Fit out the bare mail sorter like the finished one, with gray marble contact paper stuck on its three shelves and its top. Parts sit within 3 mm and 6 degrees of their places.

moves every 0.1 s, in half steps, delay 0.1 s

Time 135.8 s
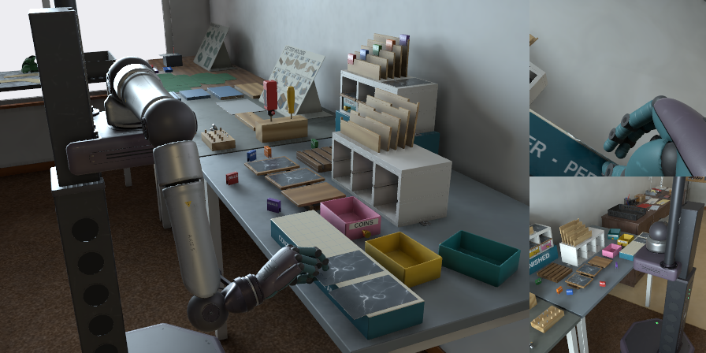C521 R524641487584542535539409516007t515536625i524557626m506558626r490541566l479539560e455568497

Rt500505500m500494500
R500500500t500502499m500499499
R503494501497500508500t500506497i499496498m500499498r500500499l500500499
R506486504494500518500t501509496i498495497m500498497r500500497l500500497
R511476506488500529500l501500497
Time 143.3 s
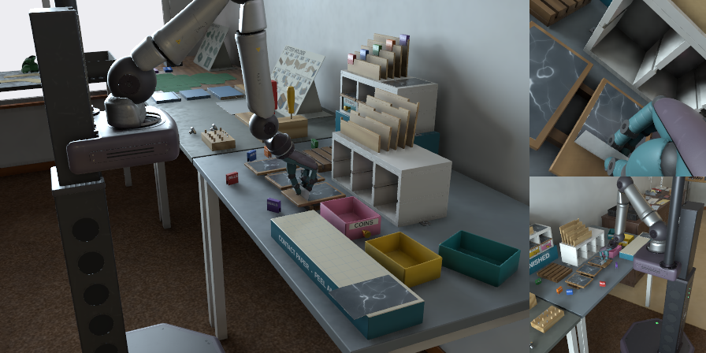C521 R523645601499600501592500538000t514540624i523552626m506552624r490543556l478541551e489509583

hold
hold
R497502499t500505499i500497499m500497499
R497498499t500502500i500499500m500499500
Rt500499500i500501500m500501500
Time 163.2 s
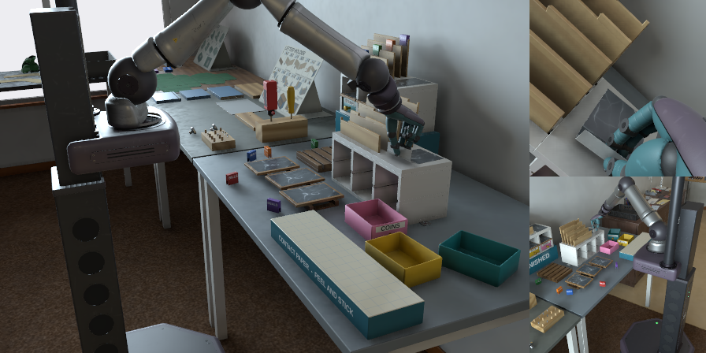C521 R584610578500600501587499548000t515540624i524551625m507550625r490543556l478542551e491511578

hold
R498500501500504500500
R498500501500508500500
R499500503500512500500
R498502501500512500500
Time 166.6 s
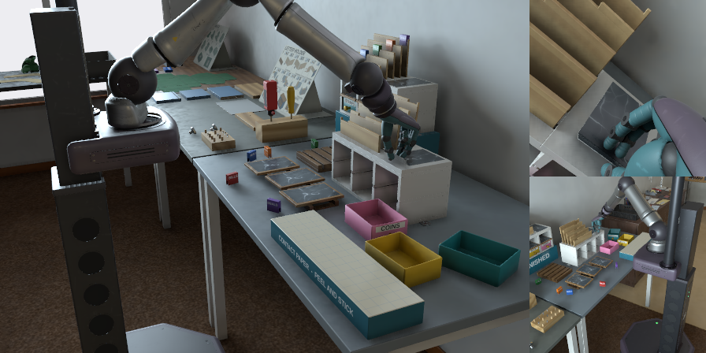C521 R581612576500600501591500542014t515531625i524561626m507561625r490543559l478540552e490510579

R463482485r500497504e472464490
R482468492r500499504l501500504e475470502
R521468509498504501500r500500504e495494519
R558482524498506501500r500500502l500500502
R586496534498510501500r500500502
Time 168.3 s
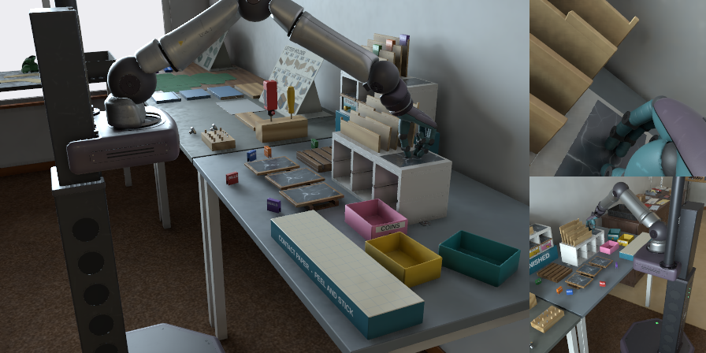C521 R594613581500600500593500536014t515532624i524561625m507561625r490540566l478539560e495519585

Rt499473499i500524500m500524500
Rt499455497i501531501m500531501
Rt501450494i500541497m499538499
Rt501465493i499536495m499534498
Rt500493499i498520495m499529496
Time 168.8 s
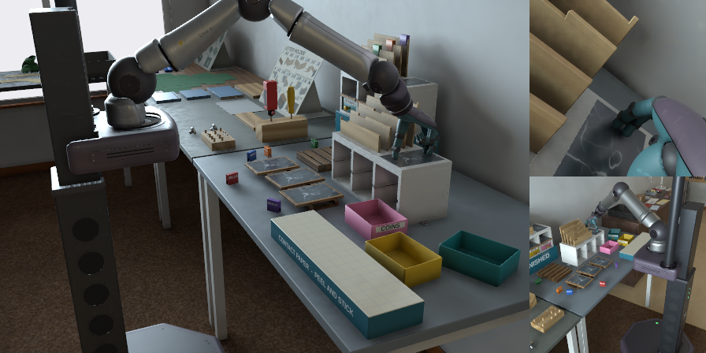C521 R594613581501600500593499536096t515485622i524600625m506596626r490540566l478539560e495519585

Rt500507503i500502500m500518496
Ri501494503m500502499
Rt500506502i501494503m500492502
Rt500504501m500488503
Rt500503501i500497501m500491502
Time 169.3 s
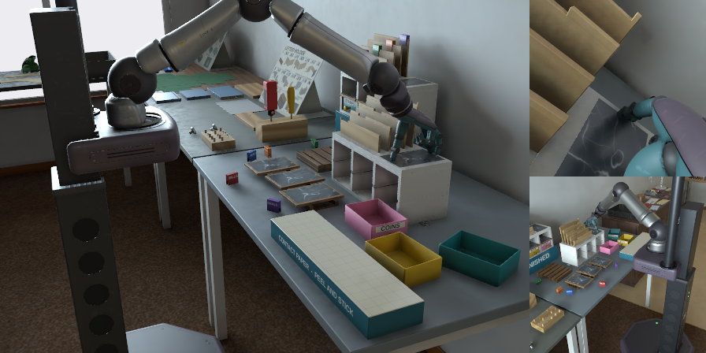C521 R594613581500600500593500536096t515487623i524607624m506613623r490540566l478539560e495519585

Rm501493502
Rm501494501
Rt499500500m501494502
Rt500499500m501493502
R496506500
Rm500492501
hold
Rt500501500m500491501
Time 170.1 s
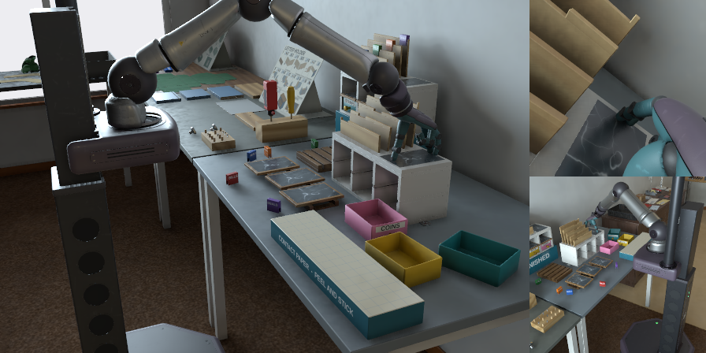C521 R594613581501600500593499536096t515488623i524605625m506608625r490540566l478539560e495519585

hold
hold
R495508498m501490502
hold
Rm501489502
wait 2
R493492499m501489501
R493476499m501488501
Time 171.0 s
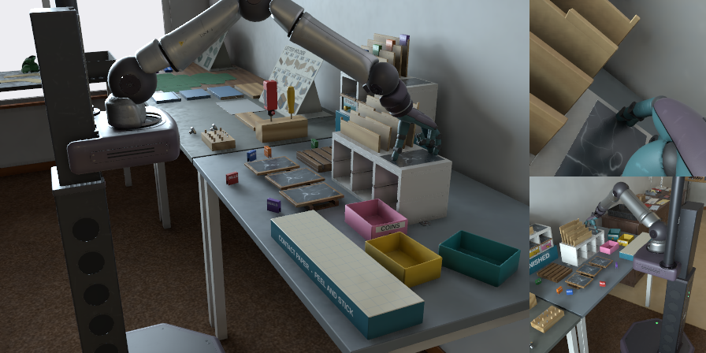C521 R595613582501600500593499536096t515489623i524605625m506607625r490540566l478539560e495519585

R495462498
R497458499m500501500
R499472498m499508499
Rm499509499
hold
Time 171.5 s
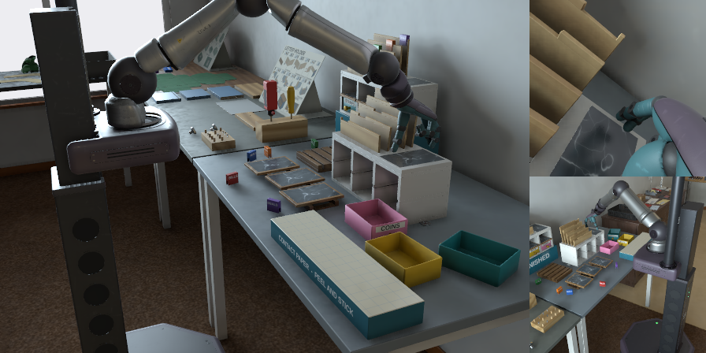C521 R594607581500600500593500536096t515489623i524605625m507600626r490540566l478539560e493516586

hold
hold
Ri499501500m500499500
Ri497501500m499485500
Rt500499500i494501499m498454485
Ri493500499m499445465
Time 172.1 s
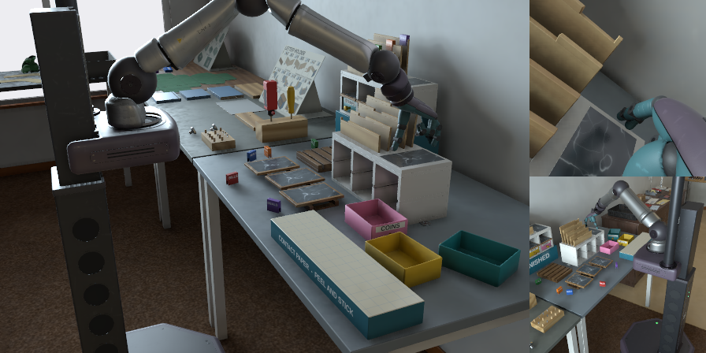C521 R594607581500600500593500536096t515489623i522605624m506597625r490540566l478539560e493516587

Ri494501499m501457453
Rm502481463
Ri499500500
hold
hold
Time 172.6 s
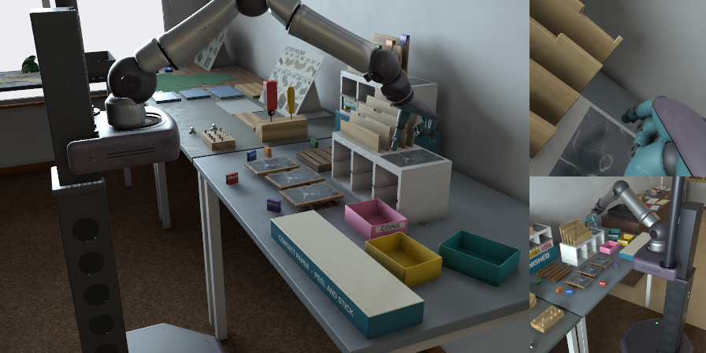C521 R594607581500600500593500536071t515488623i515606623m506544575r490540566l478539560e493516587

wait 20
R489480500495492498500t500506501i500494501e485476495
R478462500491484493500t500516501i500482502e472458494
R464450502481478486500e454436498
R449452502475474482500t500512500i500486500e441428505
R440460506467474479500t500512500i500490500e434424508
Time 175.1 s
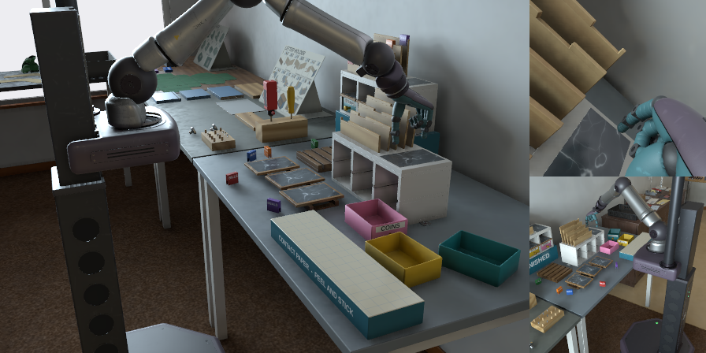C521 R591601581505600493590498544048t515503624i515589626m506543575r490540566l478539560e490511586

R434468508466474480500t500507500i500495500m500500499
R432476509464476480500t501520499i501483499m500500497r500500498l501501498
R432480509464476480500t500504500i500496500m500500499r501500500l501500500
R430484510462478481500t501516498i501483498m500500498r500500498l501500499
R431486511463478483500t499494500i499507500m500500502r500500501l500500501
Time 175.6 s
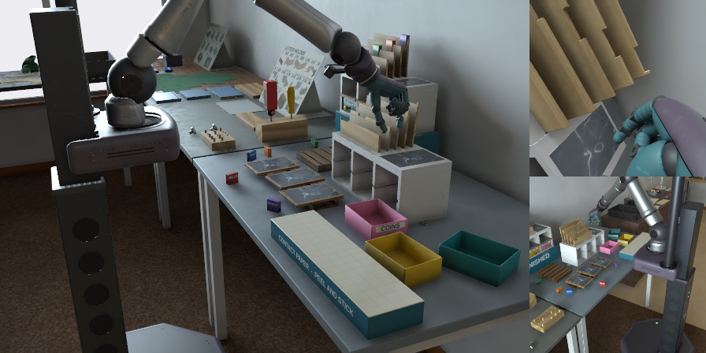C521 R578594582523593471580499560025t515519624i516574625m506543573r490540565l479539559e476496586

R430490514461478484500
R430492514460478486500l500500501
R431496516460478488500
R430498518459478489500
R430502520459478491500
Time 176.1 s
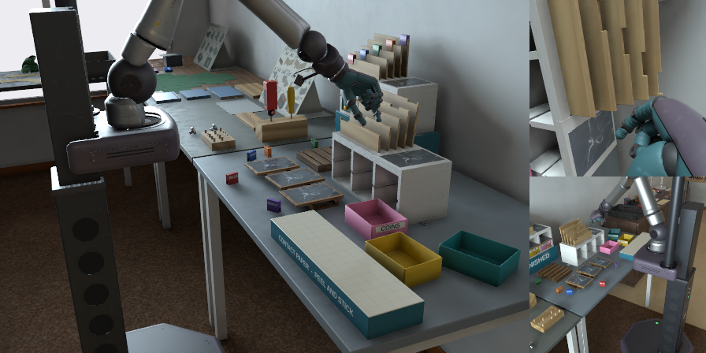C521 R565590585539578451570510571033t515514624i515580625m506543575r490540566l479539560e464487583

R430502520458478494500
R429504521457480496500e440484575
R430506525458480498500e438490586
R429508527457480501500e436496592
R430510529456482503500e434500592
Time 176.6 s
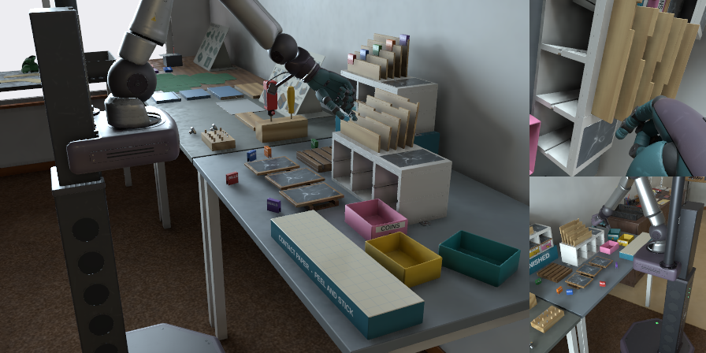C521 R550590590551559437559530575033t515513624i515580625m506543575r490540566l479539560e454483593

R430512529457482507500e429508599
R430514534456482510500e425514601
R433514537458482513500e426514583
R434516538459482517500e443506545
R432522539461482521500
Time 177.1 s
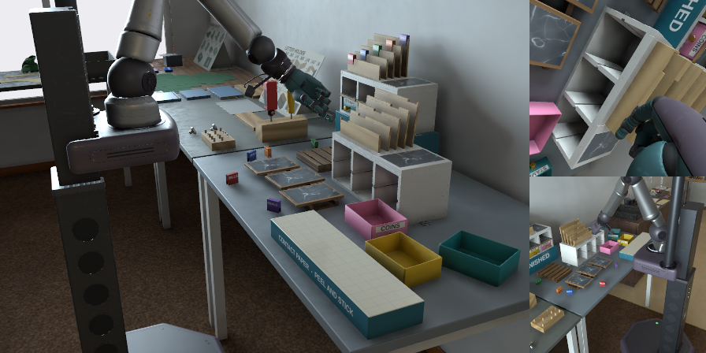C521 R537590597557541429546556569033t515513624i515580625m506543575r490540566l479539560e441485612

R432524539462482524500
R433524541465484530500
R435522542468484533500
R438524543472484536500
R440524542474484537500
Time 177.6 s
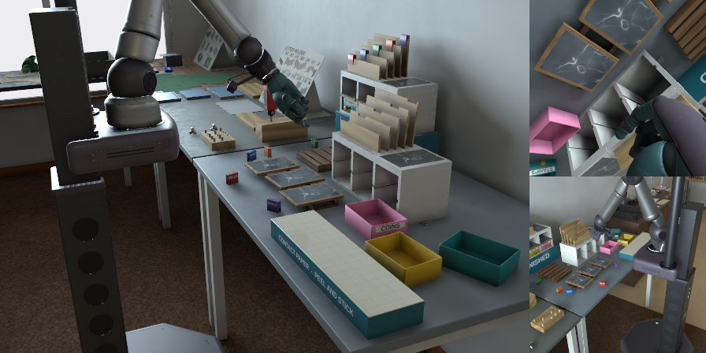C521 R523594606559533426525579556033t515513624i515580625m506543575r490540566l479539560e438485613

R444524543477484538500
R449522539479484537500
R464516528486488528500
R479510513
hold
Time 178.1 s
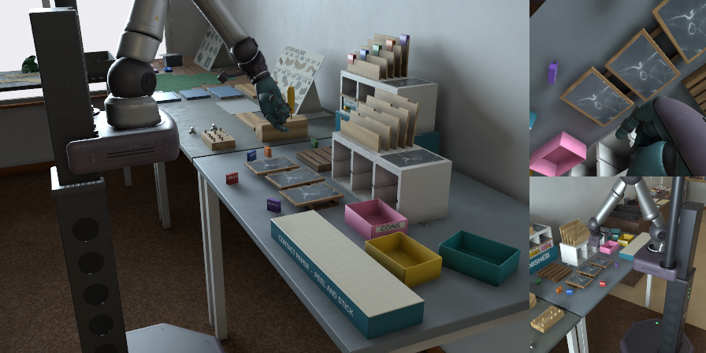C521 R513598615559536428499590544033t515513624i515580625m506543575r490540566l479539560e442485611

hold
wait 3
R500502496
R502502495
hold
hold
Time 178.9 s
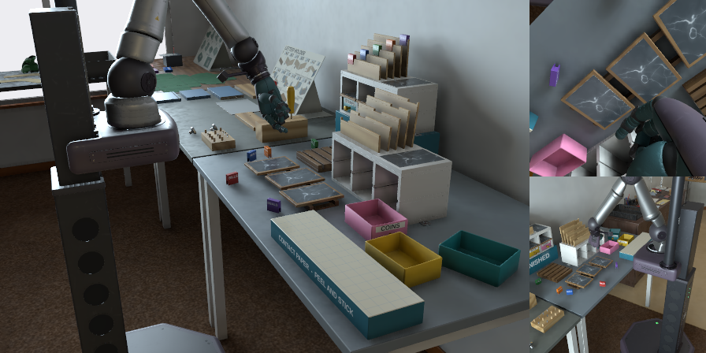C521 R513598615558537428498590543033t515513624i515580625m506543575r490540566l479539560e442485611

hold
R482508510495494513500
R469516524489490526500
R457524533488484538500
R454526536487482542500
R456526534489480541500
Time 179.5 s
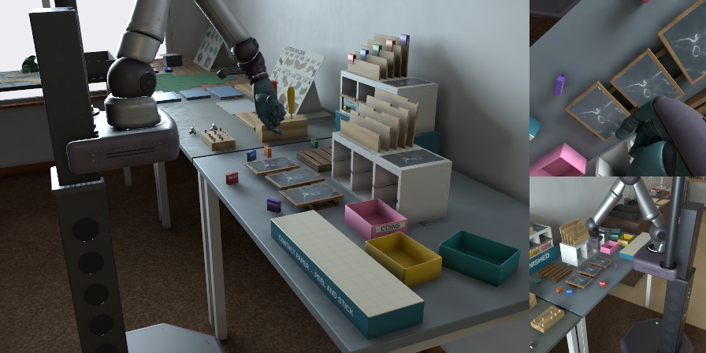C521 R509600618558540429485591539033t515513624i515580625m506543575r490540566l479539560e445486612

R455526532490480543500
R458528530492480542500
R458528528494480542500
R461528527495478541500
R461528527495476541500
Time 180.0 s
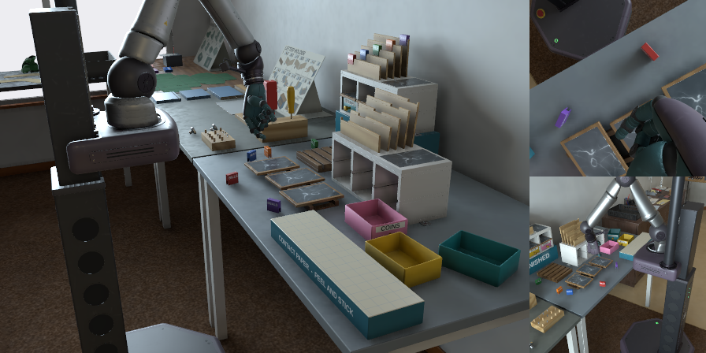C521 R500606625554552434453584527033t515513624i515580625m506543575r490540566l479539560e452490613

R463528526497476540500
R462528524497476540500
R464528522499474539500
R465530521499472539500
R465530519501472539500
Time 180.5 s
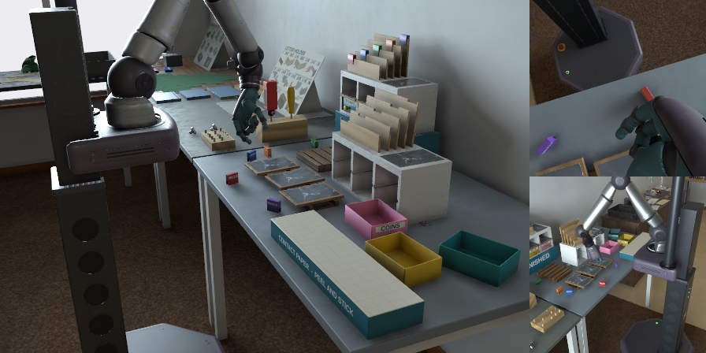C521 R492612632548565441427566514033t515513624i515580625m506543575r490540566l479539560e460495615

R466530518500472537500
R468530518500470537500
R468532516502468536500
R468532516502468536500
R469532513503466533500
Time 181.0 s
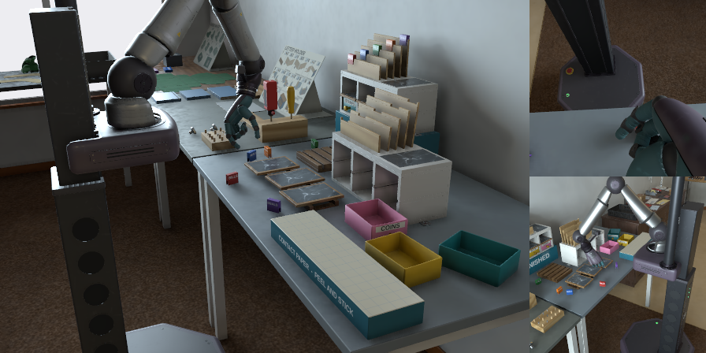C521 R484619636540577451410544496033t515513624i515580625m506543575r490540566l479539560e467501617

R470534512502466532500
R472534512502464530500
R472534510502464530500
R473534509501462528500
R475536508500460526500
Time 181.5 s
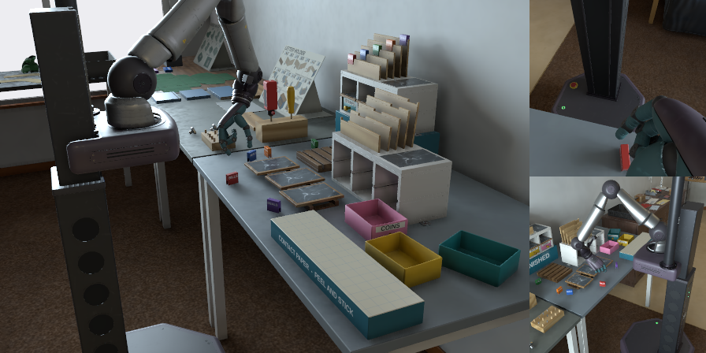C521 R478626640532586461406522473033t515513624i515580625m506543575r490540566l479539560e473509620

R479536507499460524500
R483536505497460523500
R486534502495462519500
R489530500493468514500
R494522500495474509500
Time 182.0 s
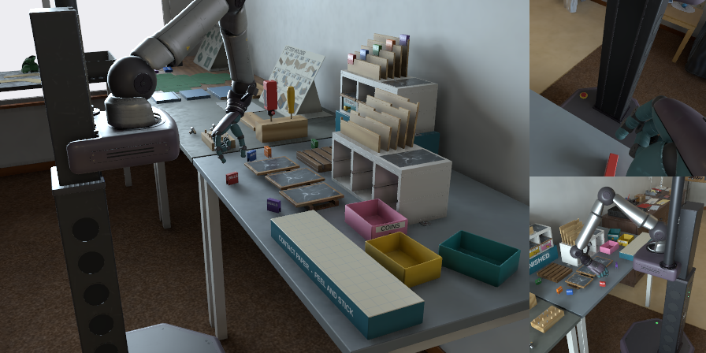C521 R474634642526591468416505446033t515513624i515580625m506543575r490540566l479539560e477517626

R497514499
R497508499499492503500
hold
hold
hold
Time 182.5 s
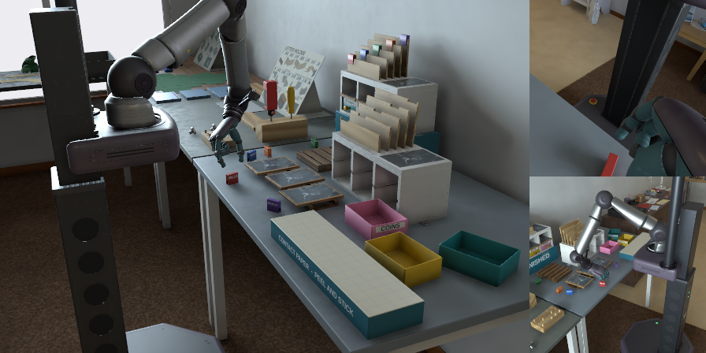C521 R473637642526591469423500437033t515513624i515580625m506543575r490540566l479539560e477521629

R497514497500504500500
R496528495500508500500e500508506
R496540495500508500500
R497542497500508500500
R497540497
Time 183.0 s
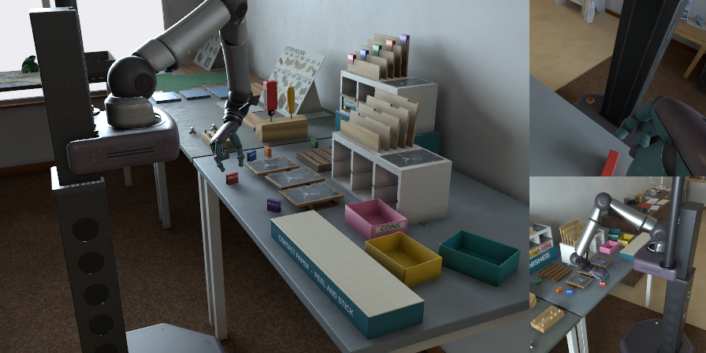C521 R472641642524591467421500439033t515513624i515580625m506543575r490540566l479539560e477523630

R497536497
R498524496502500499500
R499514498
hold
R499502498
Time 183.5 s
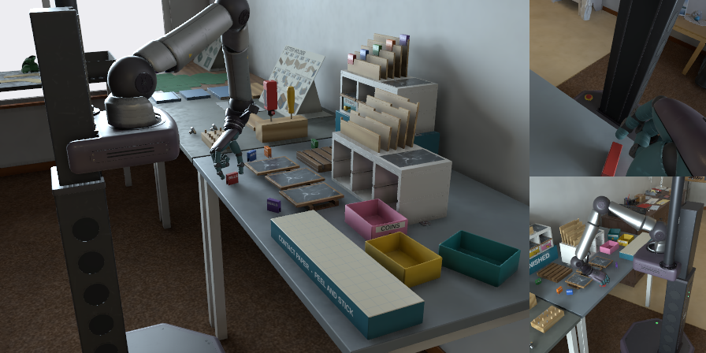C521 R472646642524591467420500441033t515513624i515580625m506543575r490540566l479539560e478528632

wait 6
Rt500506500i500495500
hold
Rt500506500
Rt500504500i500496500
Rt500503500i500496500
Rt500503500i500496500
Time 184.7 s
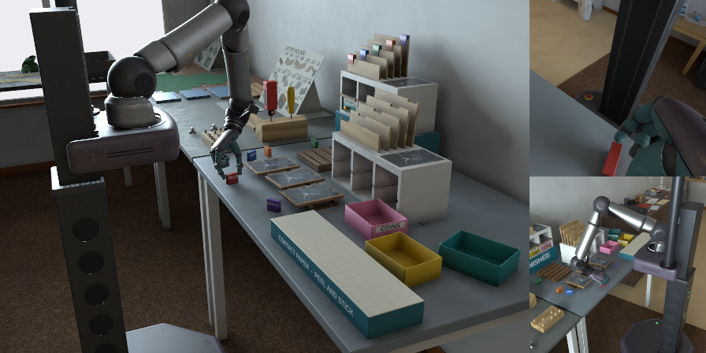C521 R472646642524591467420500441025t515520624i515575625m506543575r490540566l479539560e478528632

Rt500503500i500496500
Rt500504500i500496500
Rt500503500i500497500m500500499
Rt501507499i501493499m500500497r500500497l500500498
R500490500l501500497
R499472498500502500500t501510498i501491498m500500497r500500497
R499462498503510497500m500500497r500500497l501501497
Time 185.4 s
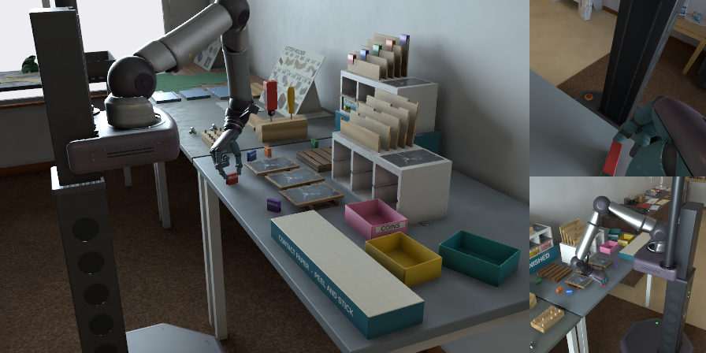C521 R472646642524591467420500441020t515522624i515571625m507544572r490540564l479539558e478528632

R501466497508522492500m500500497r500500497
R503478497512532488500m500500497l500500498
R507484495516540487500m500500497r500500497l500500498
R510486494518542486500
R512486493518544486500m500500497r500501497l500501498
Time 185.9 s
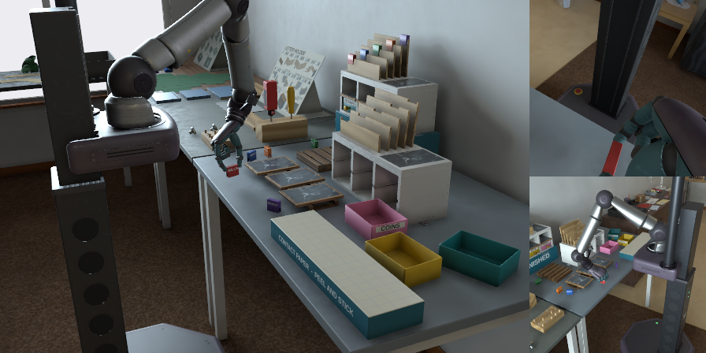C521 R473640642524592469411508454019t515523624i515571625m507544568r490540560l479540554e478520626

R516486491518544486500
R518484490519544488500m500500497l500501498
R520484492520544490500
R522484491518542490500m500501498r499501499
R524484490518542490500
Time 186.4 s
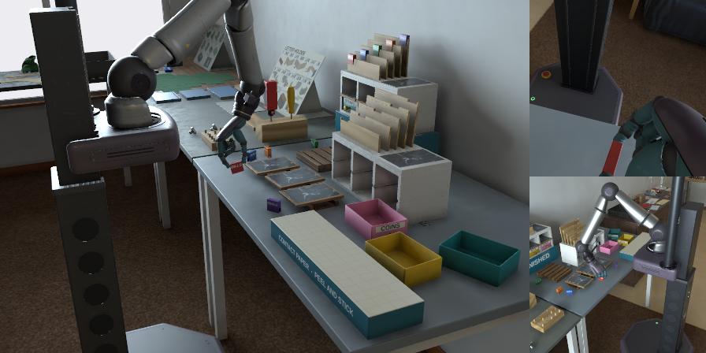C521 R476637641524593474403521486019t515523624i515571625m507544564r490541557l478541552e480512615

R526484489518544490500
R528484488520544492500t500508498r500502499l500501499
R530484488520544492500
R532482489518544492500
R530482490518544492500
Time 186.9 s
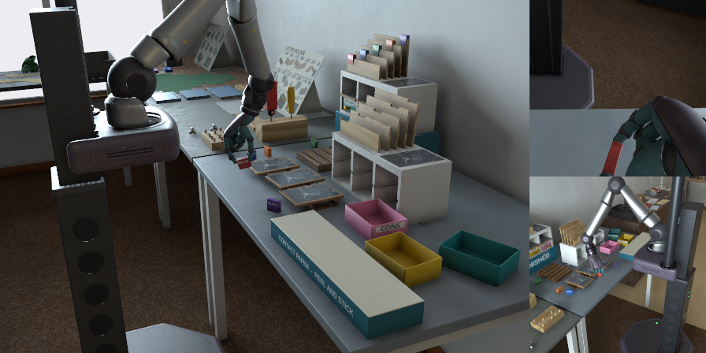C521 R482633639522595479406527521020t515523624i515571625m507545563r490543556l478542551e480505603

R533482491519544494500
R532482489519544494500
R536482487517546495500e486472445
R536482487517546495500
R537482491517546495500
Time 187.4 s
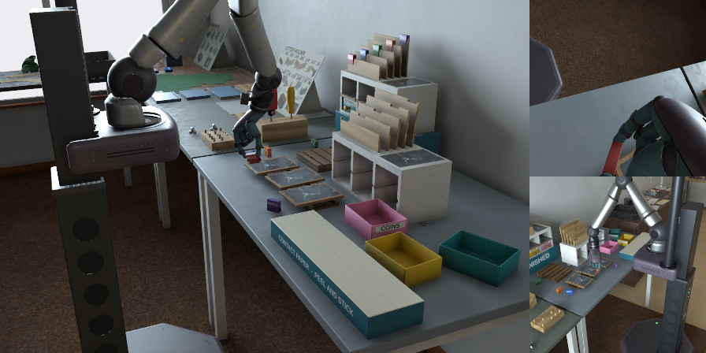C521 R489629637521597485419526553020t515523624i515571625m507545563r490543556l478542551e480500591

R537482491517544495500
R539482490517544495500
R539482490518544497500
R539480490516546498500
R539480490516546498500
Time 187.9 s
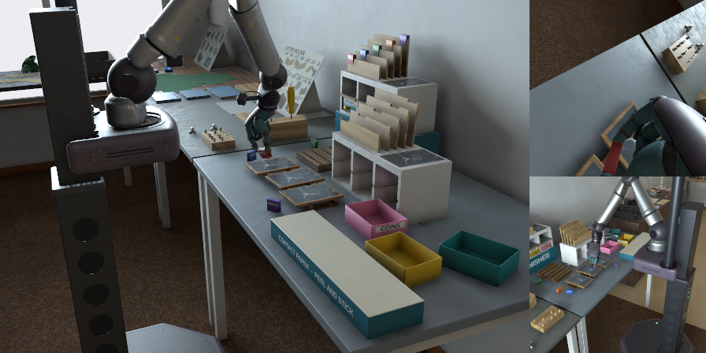C521 R497625636520598490442520579020t515523624i515571625m507545563r490543556l478542551e479498580

R540480492516546498500
R540480492516546498500
R542480491516546498500
R542480491514546498500
R541480494514546498500
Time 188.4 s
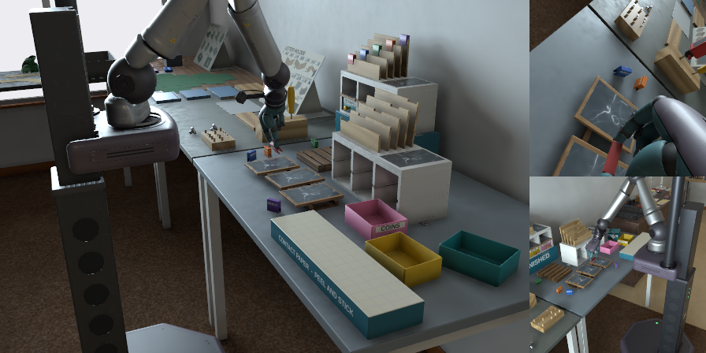C521 R506620635518598495473510596020t515523624i515571625m507545563r490543556l478542551e478497569

R541480494514546498500
R541478494514546498500
R541478494514546498500
R533482497512538497500
R521490498507524497500
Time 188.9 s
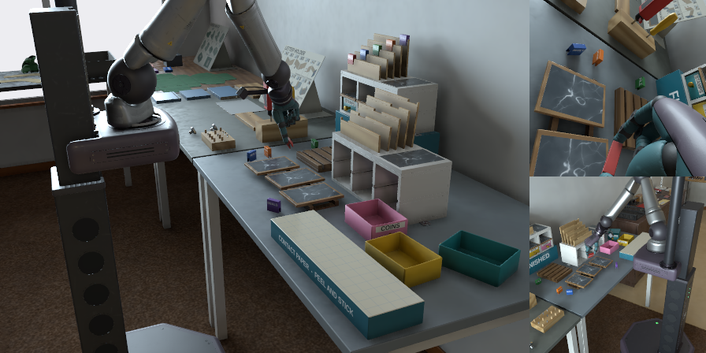C521 R515615634518598499506500600020t515523624i515571625m507545563r490543556l478542551e477498560

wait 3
R497502499
hold
hold
R497502499
R496502500
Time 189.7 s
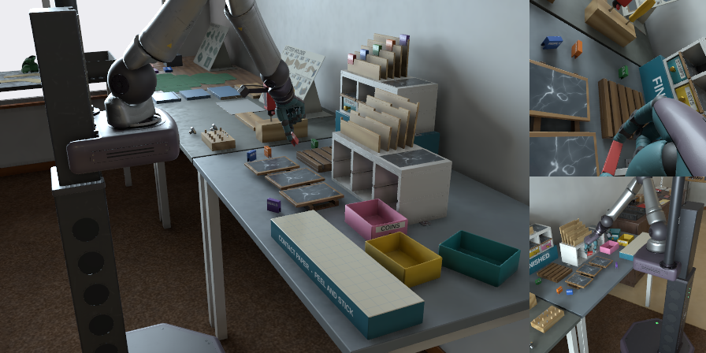C521 R518614634519598500517497599020t515523624i515571625m507545563r490543556l478542551e477499556

hold
hold
hold
R513496499504516500500
R527488497509530501500
R538482497513542499500
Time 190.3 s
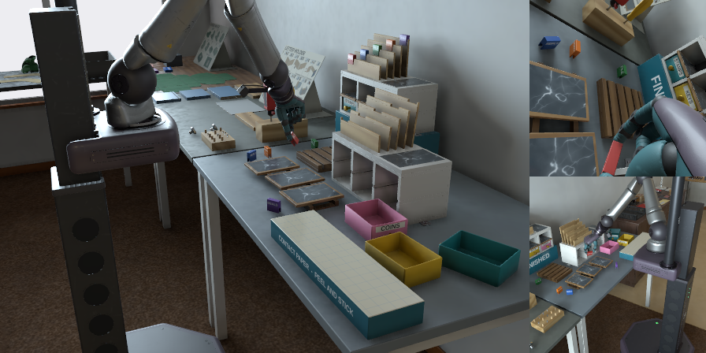C521 R518614634519598500521496598020t515523624i515571625m507545563r490543556l478542551e477499556

R540478496513546499500
R538478497512548497500e495510467
R538478497512548497500e498514468
R536480498514548496500e503516471
R536480498514548496500e503512481
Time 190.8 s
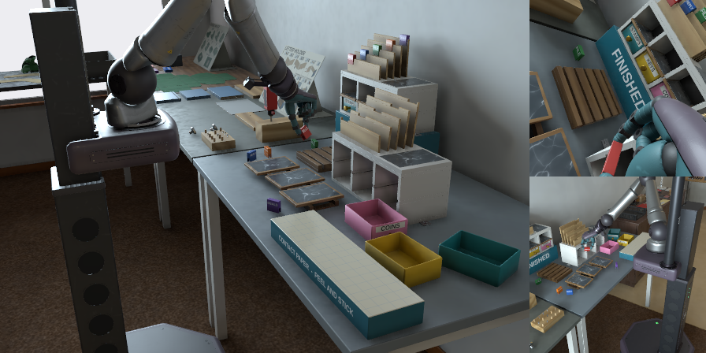C521 R527609633520598502552487585020t515523624i515571625m507545563r490543556l478542551e478503549

R535480501514546496500e506510489
R535480501512546497500e507508495
R535480501512546497500e508506503
R533482501512548497500
R531482502514546496500
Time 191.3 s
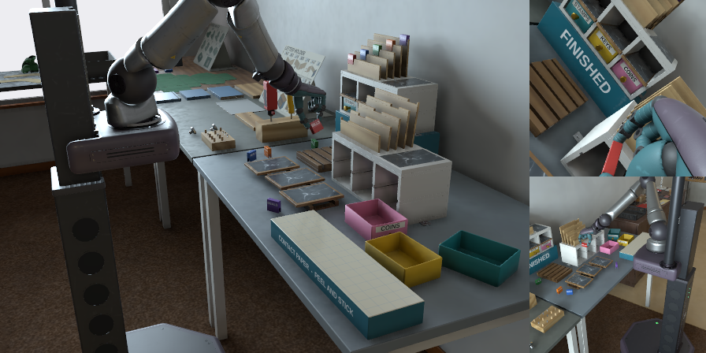C521 R535604634523597504577479561020t515523624i515571625m507545563r490543556l478542551e481507545

R531482502514546496500
R529482503514546496500
R527482502514548496500
R527482502514546496500e512502530
R527484502514546496500e512504530
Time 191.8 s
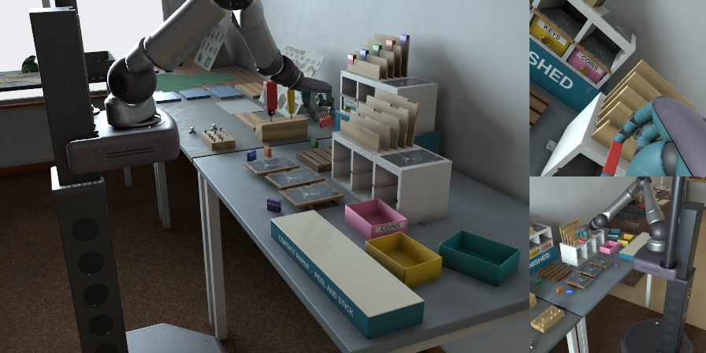C521 R542600634527596505592473529020t515523624i515571625m507545563r490543556l478542551e484509550

R525486503514546496500e513504531
R525486503514546496500e515504535
R523486503514546496500
R522486502514546496500
R520488502516546498500
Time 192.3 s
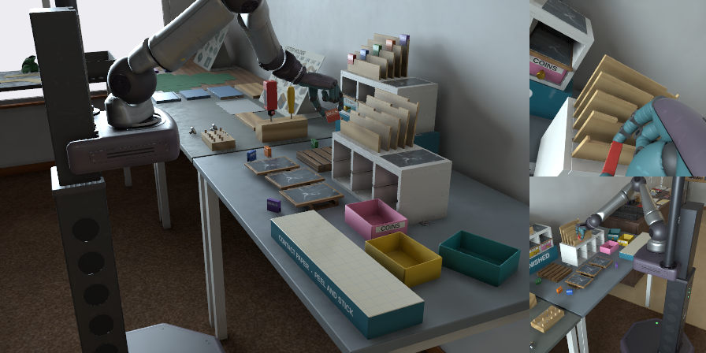C521 R548597635531595506595469494020t515523624i515571625m507545563r490543556l478542551e488512557

R520490502516546498500
R520490500516546498500
R518490501516546498500
R516490502516546498500e516516532
R514492503518546497500
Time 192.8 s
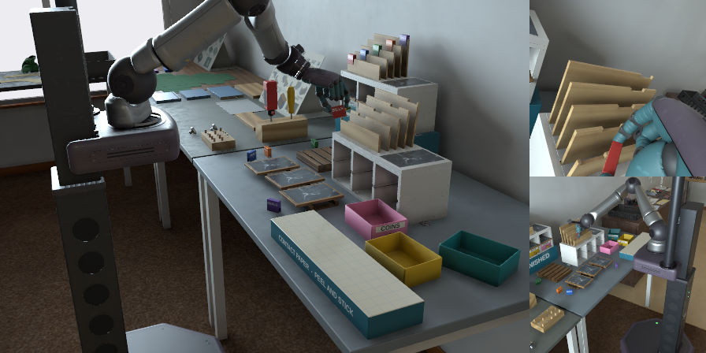C521 R552594636534594506587471459020t515523624i515571625m507545563r490543556l478542551e492514565

R513494501518544497500
R513496501519544499500
R512498502519544499500
R511500500519544499500
R509502501519544499500
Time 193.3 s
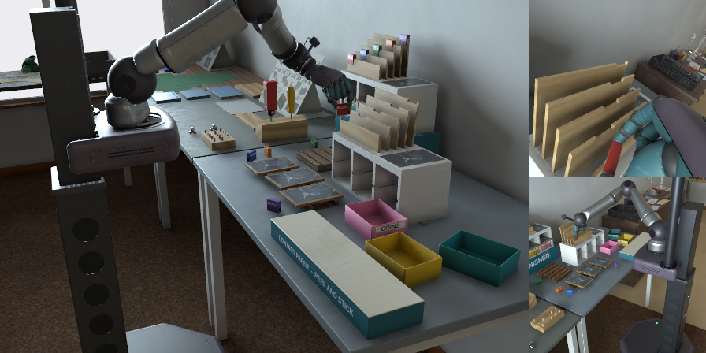C521 R556593636538592507568478430020t515523624i515571625m507545563r490543556l478542551e495518571

R508504499520544500500
R504506500520542500500
R504506498518538501500
R501508497515530500500
R499506498513522501500
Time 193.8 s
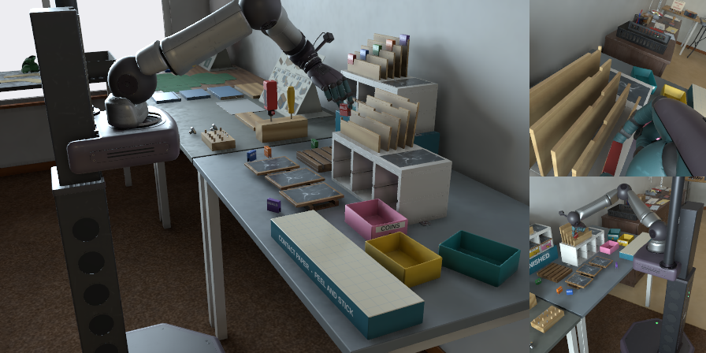C521 R557593637540591508543489410020t515523624i515571625m507545563r490543556l478542551e498523576

R499504498507514501500
hold
hold
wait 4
R498500496502500499500
hold
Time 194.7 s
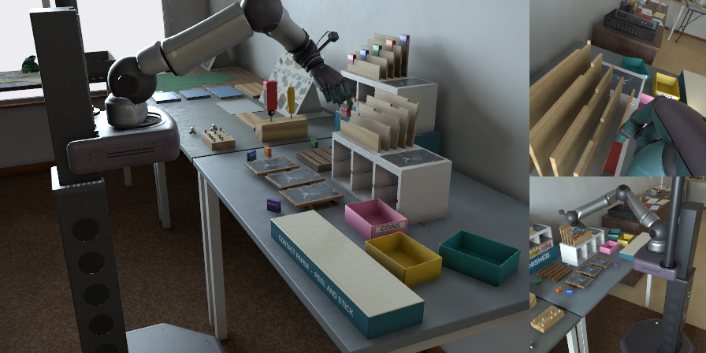C521 R557594636540591508536493407020t515523624i515571625m507545563r490543556l478542551e499524578

hold
hold
R500512500496500500500
R502522499491500499500
R500528500491500499500e507516517
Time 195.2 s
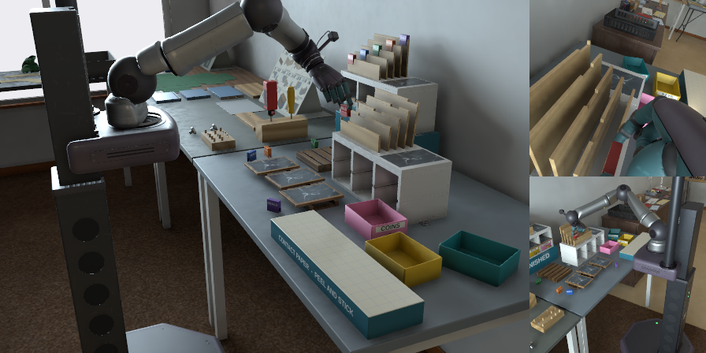C521 R557594636540591508536493407020t515523624i515571625m507545563r490543556l478542551e499524577

R500526500493500499500
R499522498
R498518501
R497512503504500500500
R497508503507500501500
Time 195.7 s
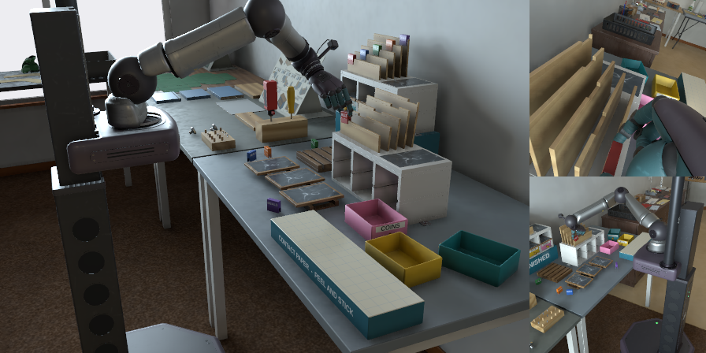C521 R558599636541591504536488407020t515523624i515571625m507545563r490543556l478542551e500528580

R497506499512500504500
R500506494518500506500
R501508491518500506500
R499508492
R498504494506500500500
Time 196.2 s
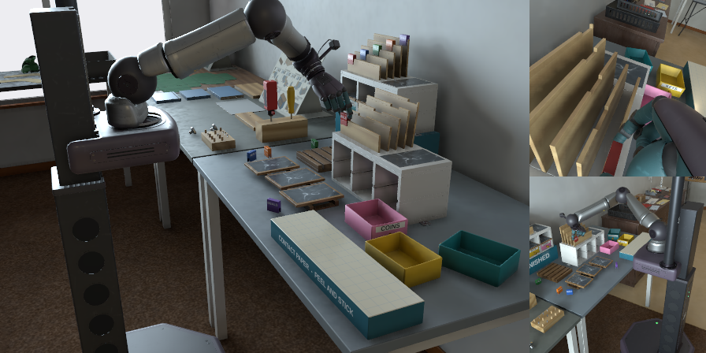C521 R558601637538592512536498407020t515523624i515571625m507545563r490543556l478542551e500528576

R498500496
hold
hold
hold
Rt501506499i501493499
